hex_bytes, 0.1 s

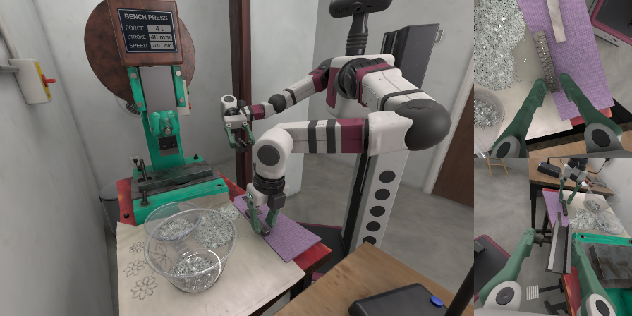R 10 252 726, 24 50 -83, -96 0 -28, 60. L 52 360 419, -7 99 13, 90 0 43, 25. Camera 393, -2 40 92, 100 4 0

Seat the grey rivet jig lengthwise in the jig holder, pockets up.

8008008008008008008837FC803832800800800BFF
